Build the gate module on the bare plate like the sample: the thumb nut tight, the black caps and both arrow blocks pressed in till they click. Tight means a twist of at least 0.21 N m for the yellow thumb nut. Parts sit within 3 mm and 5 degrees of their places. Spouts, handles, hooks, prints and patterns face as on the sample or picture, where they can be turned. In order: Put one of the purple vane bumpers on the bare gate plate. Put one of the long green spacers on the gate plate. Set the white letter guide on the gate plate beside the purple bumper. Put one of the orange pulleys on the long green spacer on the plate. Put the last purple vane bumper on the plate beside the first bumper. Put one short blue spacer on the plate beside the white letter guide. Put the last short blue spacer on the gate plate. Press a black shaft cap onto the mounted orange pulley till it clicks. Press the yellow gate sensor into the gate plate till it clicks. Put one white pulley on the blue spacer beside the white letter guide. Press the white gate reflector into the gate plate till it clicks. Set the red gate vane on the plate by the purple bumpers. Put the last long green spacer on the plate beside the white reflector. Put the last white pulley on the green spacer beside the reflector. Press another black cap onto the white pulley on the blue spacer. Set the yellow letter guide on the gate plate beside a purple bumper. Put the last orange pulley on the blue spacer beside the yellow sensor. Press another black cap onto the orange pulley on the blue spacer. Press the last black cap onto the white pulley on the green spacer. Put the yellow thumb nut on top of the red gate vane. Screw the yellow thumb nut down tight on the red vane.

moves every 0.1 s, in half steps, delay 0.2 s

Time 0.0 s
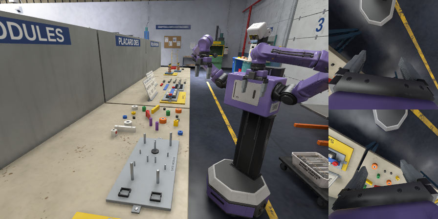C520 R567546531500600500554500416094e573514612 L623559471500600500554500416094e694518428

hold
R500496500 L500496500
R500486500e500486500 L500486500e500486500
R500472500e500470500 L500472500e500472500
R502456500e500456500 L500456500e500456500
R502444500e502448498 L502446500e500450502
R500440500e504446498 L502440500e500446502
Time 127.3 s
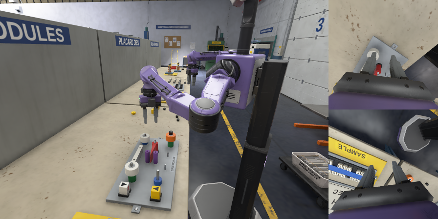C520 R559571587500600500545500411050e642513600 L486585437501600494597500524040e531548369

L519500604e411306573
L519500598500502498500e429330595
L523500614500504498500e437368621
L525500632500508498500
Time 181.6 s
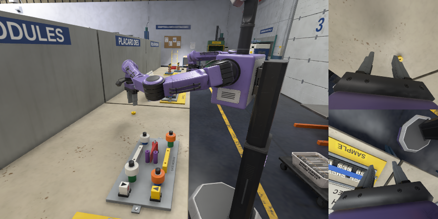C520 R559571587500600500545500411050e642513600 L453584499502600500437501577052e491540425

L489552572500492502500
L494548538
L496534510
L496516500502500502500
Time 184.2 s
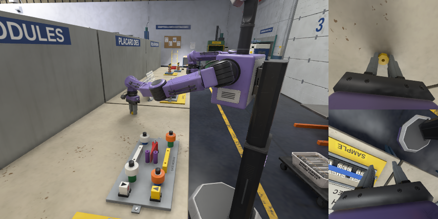C520 R559571587500600500545500411050e642513600 L450610521500600500427501568029e496549452

L512406466500492500500
L523404430500480500500
L533418400500470498500
L541444374500462498500
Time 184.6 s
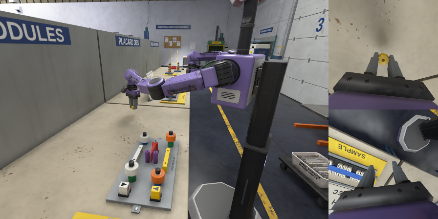C520 R559571587500600500545500411050e642513600 L451597518499600500425500566029e494546447

L545466364500460498500
L547484358498458498500
L549494358498458498500
L549498358498458496500e541464356
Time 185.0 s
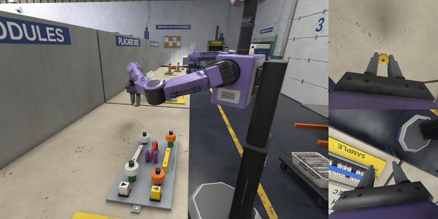C520 R559571587500600500545500411050e642513600 L459586495499600501411499546029e492544422

L549500358498460498500e551438360
L549500356498458498500e565420365
L549502356500458498500
L549502358500458496500
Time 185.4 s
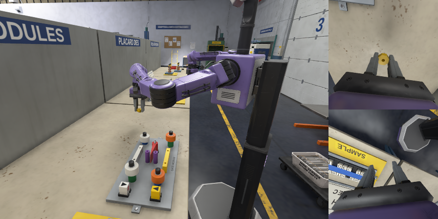C520 R559571587500600500545500411050e642513600 L468586470499600500402499522029e500539396

L549500358500458498500
L549500358500458498500
L549500358500458498500
L547502358500458498500
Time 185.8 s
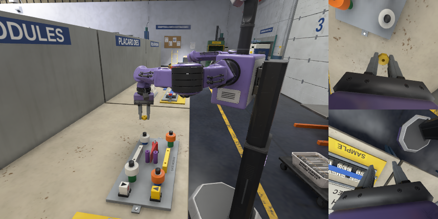C520 R559571587500600500545500411050e642513600 L478586444499600500400499495029e517521374

L547504362498460498500
L541506376498470498500e616452479
L535510396500482500500e596464491
L523516430
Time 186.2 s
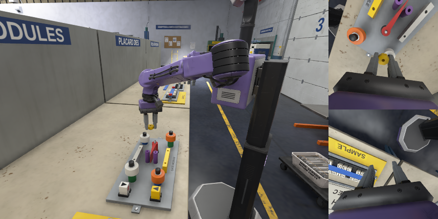C520 R559571587500600500545500411050e642513600 L487587418500600500405500469029e543507364

L512518460
L504514484
hold
hold
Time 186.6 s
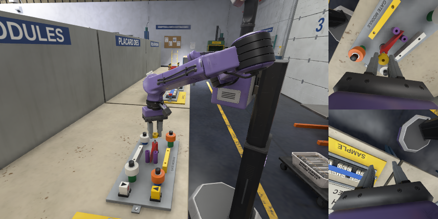C520 R559571587500600500545500411050e642513600 L492589406500600501407500464029e556502363

hold
L502504500498500500500
L502510500
L500516502
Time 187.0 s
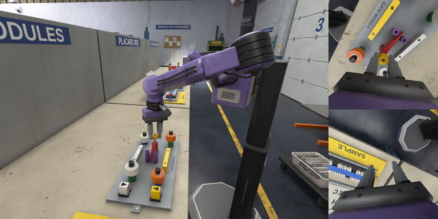C520 R559571587500600500545500411050e642513600 L492590406500600500406500465029e556502363

L500518500
L500518500
L500516500
hold
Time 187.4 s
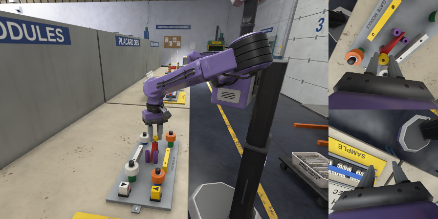C520 R559571587500600500545500411050e642513600 L492593406500600499406500465029e555503363

hold
hold
hold
L500504500500544500500
L500504500500588500500e494486506
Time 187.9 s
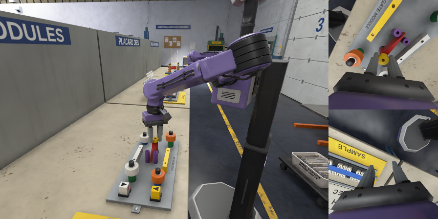C520 R559571587500600500545500411050e642513600 L492594406500600500407500464029e554503362

L500504500500616500500
L500504500498622500500e492480508
L500504500498624500500
L500504500500624500500e494484508
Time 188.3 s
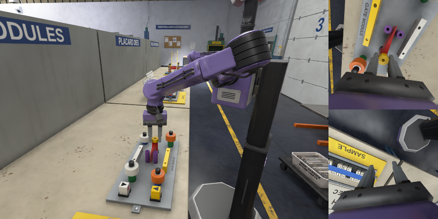C520 R559571587500600500545500411050e642513600 L492594406500600500400500507029e553501363

L500504500500624502500
L500504500500624502500e496484508
L500504500500624502500
L500504500500624502500e496484508
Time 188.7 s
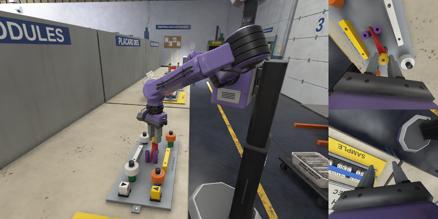C520 R559571587500600500545500411050e642513600 L492594406500600500434500575029e553499364

L500504500500624502500
L500504500500622502500e498486506
L500504500500622502500
L502502500500624502500e498488506
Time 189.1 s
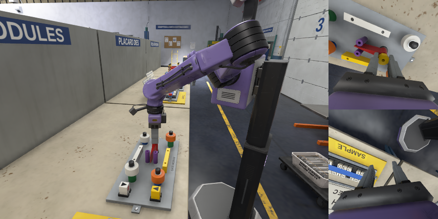C520 R559571587500600500545500411050e642513600 L492594406500600500507500600029e552496366

L500502500502624502500
L500502500502624502500e500488506
L500502500502624502500
L500502500502624502500e498490506
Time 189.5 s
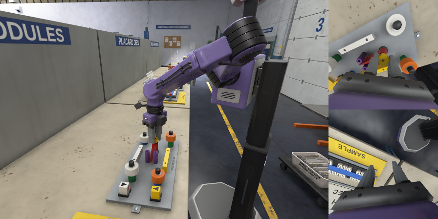C520 R559571587500600500545500411050e642513600 L492594406500600500576500565029e551494366

L500502500500624500500
L500502500500624500500e494492506
L500502500500622500500
L500502500502622500500e496492506
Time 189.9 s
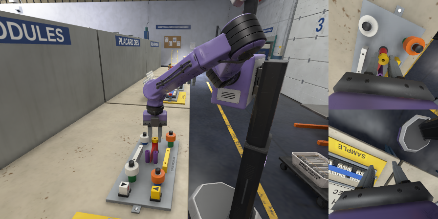C520 R559571587500600500545500411050e642513600 L492594406500600500600500492029e550493367

L500502500500622500500
L500502500500616500500
L500502500500580500500e498496502
hold
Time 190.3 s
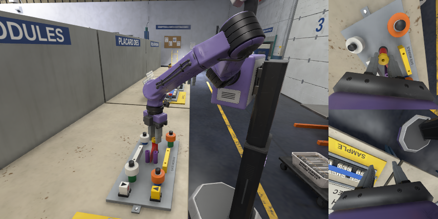C520 R559571587500600500545500411050e642513600 L492594406500600500565500424029e550491368

L500502500500510500500
hold
hold
L500502500502500500512
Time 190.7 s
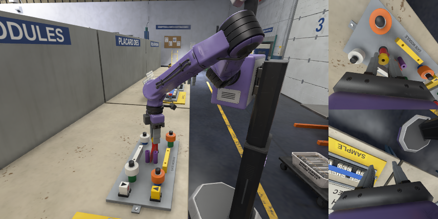C520 R559571587500600500545500411050e642513600 L492594406501600500535500406029e549491369

hold
hold
L500500500500498500500
L500500500500492500500
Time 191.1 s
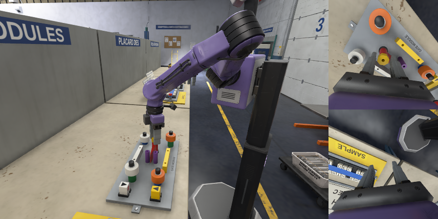C520 R559571587500600500545500411050e642513600 L492594406501600500534500406040e549491369

L500500500500456500500
L500500500500414500500e502502498
L500500500500386500500
L500500500500380500500e502502498
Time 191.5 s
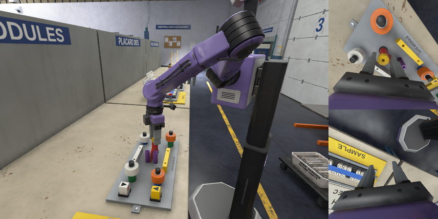C520 R559571587500600500545500411050e642513600 L492594406501600501542500409041e550491368

L500500500500380500500
L500500500500378500500e502506496
L500500500500378500500
L500500500500378500500e504506496
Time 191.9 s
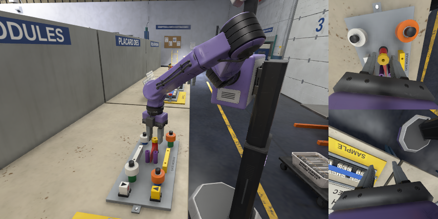C520 R559571587500600500545500411050e642513600 L492594406500600501588500453041e550492368

L500500500500378500500
L500500500500378500500e502506498
L500500500500378500500
L500500500500378500500e502508496
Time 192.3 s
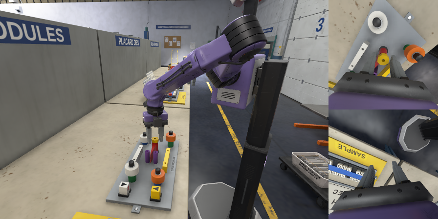C520 R559571587500600500545500411050e642513600 L492595406499600500592500539041e551494367

L500500500502378500500
L500500500500378500500e500508496
L500500500500378500500
L500500500500378498500e500508496
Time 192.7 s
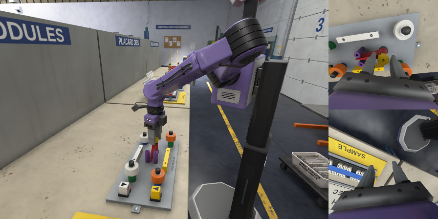C520 R559571587500600500545500411050e642513600 L492595406499600500537500593041e552496366

L500500500500378500500
L500500500500380500500e504510494
L502500500500380500500
L502500500502378500500e506512494
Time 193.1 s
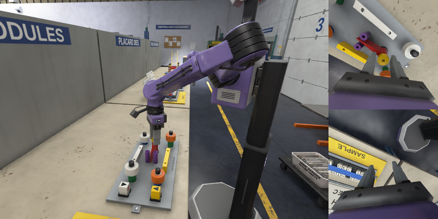C520 R559571587500600500545500411050e642513600 L492595406500600500461500592041e552498365

L500500500500378500500
L500500500500378498500e500512496
L500500500500378498500
L500500500500378500500
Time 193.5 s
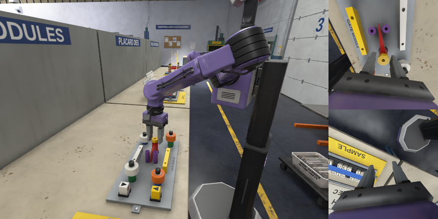C520 R559571587500600500545500411050e642513600 L492595406500600500411500546041e553500364

L500500500500378500500e506514494
L500500500500382500500
L502500500502396500500
L500500502500414500500e502512496
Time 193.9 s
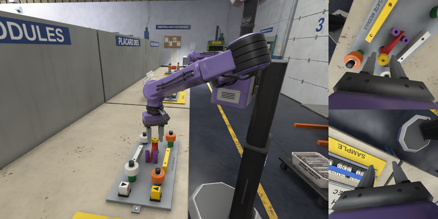C520 R559571587500600500545500411050e642513600 L492595406500600500408500461041e554503362

L500500500500426500460e508522492
L500500500500444500500e508534490
hold
L500498500500490500500
